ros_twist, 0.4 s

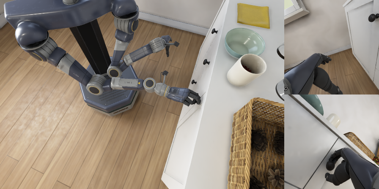R 558 373 656, 60 56 -58, 42 39 82, 38, tips 15 21 124, 24 73 125, 6 73 125, -10 40 66, -22 39 60. L 125 475 563, 2 36 -93, 81 -55 -20, 96, tips 15 12 123, 21 -106 124, 4 -106 125, -13 -107 122, -28 -104 102. Camera 711 36 1360, -38 15 -91, 40 92 -2

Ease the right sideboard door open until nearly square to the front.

right_twist: {linear: {x: 0.000, y: 0.000, z: 0.000}, angular: {x: 0.00, y: 0.00, z: 0.00}}
right_gripper: {position: 0.025}
right_thumb: {thumb_x: 0.000, thumb_y: 0.019, thumb_z: -0.001}
right_index: {index_x: 0.000, index_y: -0.010, index_z: 0.000}
right_middle: {middle_x: 0.000, middle_y: -0.014, middle_z: -0.001}
right_ring: {ring_x: 0.000, ring_y: 0.000, ring_z: 0.000}
right_little: {little_x: 0.000, little_y: 0.000, little_z: 0.000}
left_twist: {linear: {x: 0.000, y: 0.000, z: 0.000}, angular: {x: 0.00, y: 0.00, z: 0.00}}
left_gripper: {position: 0.096}
left_thumb: {thumb_x: 0.000, thumb_y: 0.000, thumb_z: 0.000}
left_index: {index_x: 0.000, index_y: 0.000, index_z: 0.000}
left_middle: {middle_x: 0.000, middle_y: 0.000, middle_z: 0.000}
left_ring: {ring_x: 0.000, ring_y: 0.000, ring_z: 0.000}
left_little: {little_x: 0.000, little_y: 0.000, little_z: 0.000}
